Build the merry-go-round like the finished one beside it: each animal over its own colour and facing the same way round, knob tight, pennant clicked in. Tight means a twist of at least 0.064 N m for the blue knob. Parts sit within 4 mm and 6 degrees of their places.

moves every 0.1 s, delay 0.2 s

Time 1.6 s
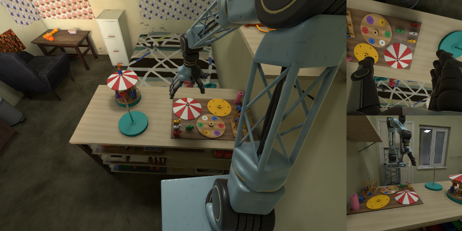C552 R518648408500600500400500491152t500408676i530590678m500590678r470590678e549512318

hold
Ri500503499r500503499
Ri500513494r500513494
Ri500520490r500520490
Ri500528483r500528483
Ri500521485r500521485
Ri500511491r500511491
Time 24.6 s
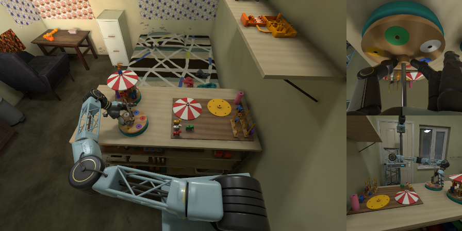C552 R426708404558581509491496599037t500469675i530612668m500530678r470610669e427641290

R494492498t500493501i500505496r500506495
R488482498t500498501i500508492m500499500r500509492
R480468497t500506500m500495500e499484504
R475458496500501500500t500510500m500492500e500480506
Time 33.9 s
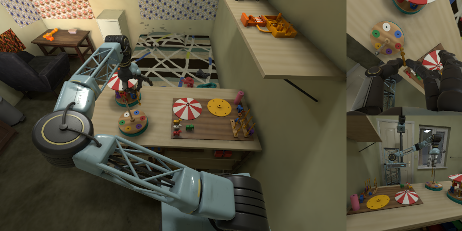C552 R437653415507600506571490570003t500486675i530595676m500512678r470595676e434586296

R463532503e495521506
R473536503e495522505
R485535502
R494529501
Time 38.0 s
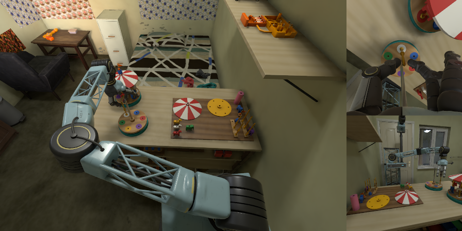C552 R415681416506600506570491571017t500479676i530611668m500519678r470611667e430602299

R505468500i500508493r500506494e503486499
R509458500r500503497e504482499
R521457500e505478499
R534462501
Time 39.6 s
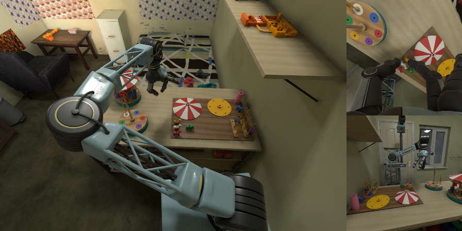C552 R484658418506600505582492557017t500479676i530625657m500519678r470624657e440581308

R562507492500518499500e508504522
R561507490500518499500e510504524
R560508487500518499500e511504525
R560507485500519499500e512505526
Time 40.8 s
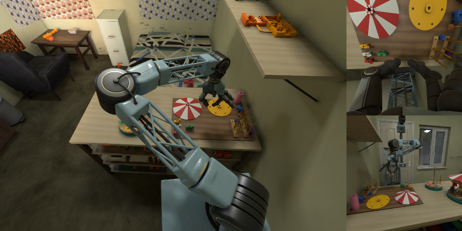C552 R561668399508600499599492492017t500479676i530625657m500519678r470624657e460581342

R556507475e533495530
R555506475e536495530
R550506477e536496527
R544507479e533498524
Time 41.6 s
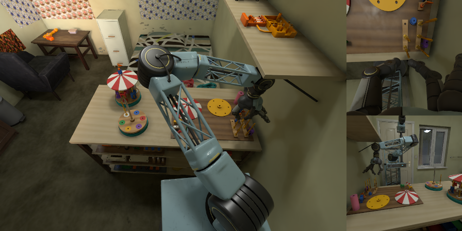C552 R602674380508600499599492491017t500479676i530625657m500519678r470624657e487578364

R501505500
R500503500
hold
hold
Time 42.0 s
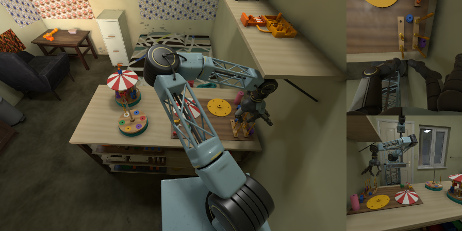C552 R605677380508600499599492491017t500479676i530625657m500519678r470624657e489579365

R500508500
R500516500
R500519500e501511506
R500517500t500501500m500498500e499510505
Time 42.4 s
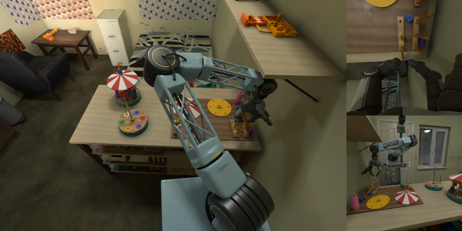C552 R605680380509600499599491491017t500479676i530625657m500519678r470624657e489580366

R500513500t500505500m500495500e501508504
R501508500m500495500
R501503500t500505500m500495500
Rt500505500m500495500
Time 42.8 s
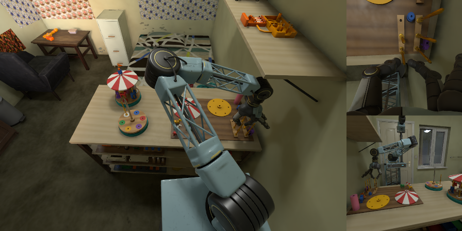C552 R605686380509600499599491491012t500481676i530625657m500517678r470624657e489584368

Rt500505500m500495500
R499499500t500501500m500499500
R500494500t500502498i500498502m500494497r500499501
R499487500t500505497i500493506m500489495r500493506
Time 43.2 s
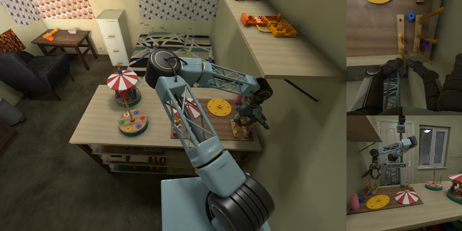C552 R605687380509600499599491491005t500485676i530625657m500513679r470624657e489584368

R495479500t500508496i500493506m500486493
R488475500i500492506m500488495r500492506e485489486
R471475501500499500500t500508497i500492506m500488495r500492506e470491476
R454478502i500492506r500492506e457493466
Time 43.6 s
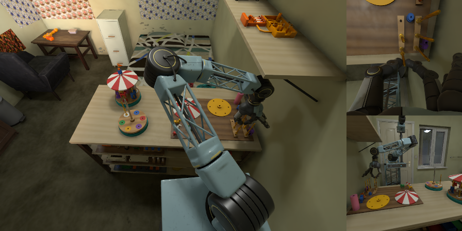C552 R603680380509600500599491491003t500485675i530619662m500511677r470619662e486580364

R443484502i500492505r500492505e450497459
R440491502i500492505r500492505e451502457
R438496503i500492505r500492505e452505454
R436497503i500492505r500492505e454506451
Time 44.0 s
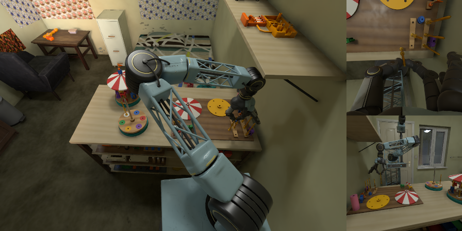C552 R584672380509600500599491492003t500485675i530609669m500511678r470609669e466578347

R434498502i500492505r500492504e458506448
R435498502500498501500e462506447
R435498503500495501500i500497501r500496502e467505447
R435498503500493501500r500496502e471504447
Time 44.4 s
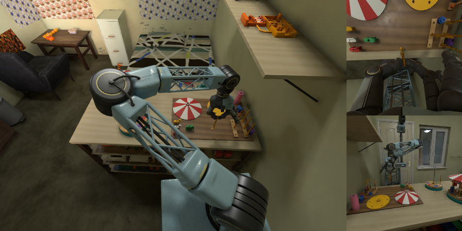C552 R556671381510600500599490492003t500485675i530600675m500511678r470599674e448581325

R435497503500492501500e476504448
R435497502500491501500i500497501e480504450
R435497503499491501500e483504453
R435497503500491501500e487504456
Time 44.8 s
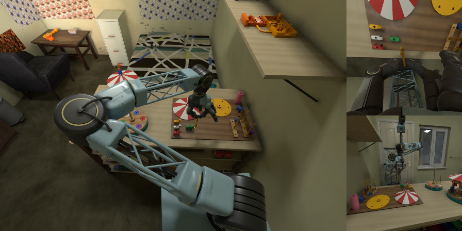C552 R528670382510600501599490502003t500485675i530597675m500511678r470595676e436584302

R436498503500491501500e489505459
R436497502500492501500e492504463
R436497503500492501500e494503467
R435497503500492501500e495504470
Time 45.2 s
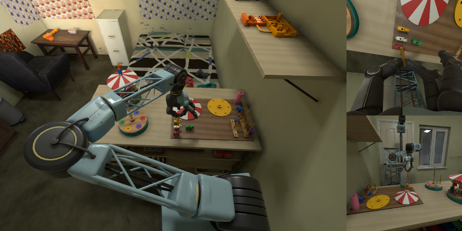C552 R501669383510600502598490516003t500485675i530595676m500511678r470595677e431587283

R435497502500494501500e496505475
R436497503500496501500e497506480
R436497503e497508484
R436498503e498506488
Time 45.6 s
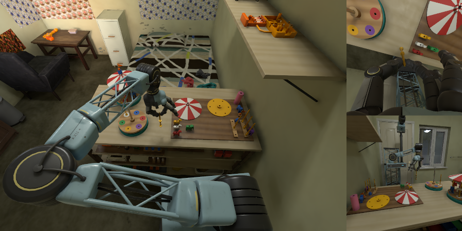C552 R473667383510599502596490525003t500485675i530595676m500511678r470595677e429590272

R435499503e498507492
R437500504e497510496
R442505504e497510500
R449510503e497511502
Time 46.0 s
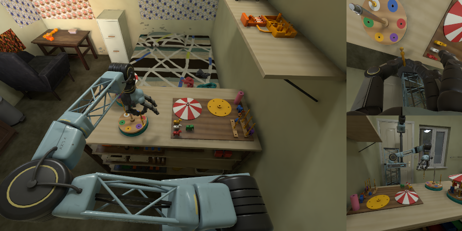C552 R445666384510599503596490526003t500485675i530595676m500511678r470595677e428594267

R463515502e498510503
R477520502e498510503
R490517502e498509503
R497511502e499505502
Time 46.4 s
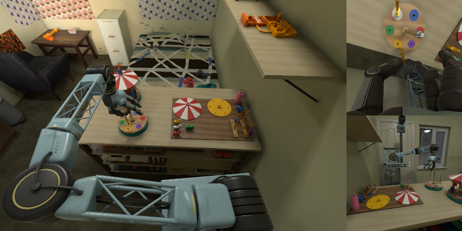C552 R425671384510599502596490526003t500485675i530595676m500511678r470595677e427599268

R501506500e499504501
R501503500500500501500
hold
hold
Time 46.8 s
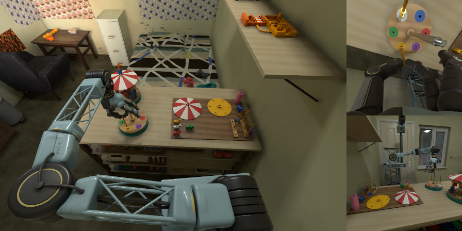C552 R424676385509600503596490526003t500485675i530595676m500511678r470595677e426601268

hold
hold
hold
hold
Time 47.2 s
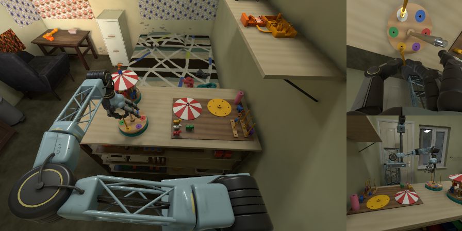C552 R424676385509600503596491526003t500485675i530595676m500511678r470595677e426601268

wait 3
R501501501
R501502503
R500502503
R500502503
R501503501
R501504500
